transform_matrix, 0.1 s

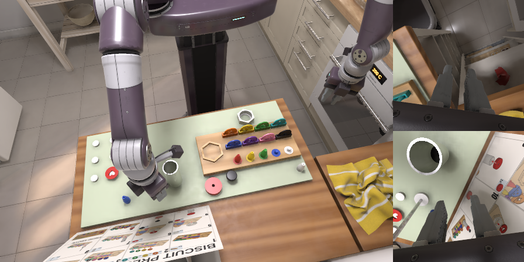R 595 -276 151, 0 0 -100, 84 55 0, 38. L 389 343 117, -12 0 -99, 57 82 -6, 22. Base. Camera 824 -169 776, -53 5 -85, 19 98 -6
right matrix: -0.545 0.838 0.003 0.595 0.838 0.545 0.002 -0.276 0.000 0.004 -1.000 0.151; gripper: 0.038
left matrix: -0.815 0.568 -0.118 0.389 0.571 0.821 0.003 0.343 0.099 -0.065 -0.993 0.117; gripper: 0.022
base: 0.000 0.000 0.000

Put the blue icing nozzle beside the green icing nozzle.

right matrix: -0.516 0.857 0.007 0.586 0.857 0.516 -0.006 -0.343 -0.009 0.003 -1.000 0.145
left matrix: -0.815 0.568 -0.119 0.389 0.571 0.821 0.004 0.343 0.099 -0.065 -0.993 0.117
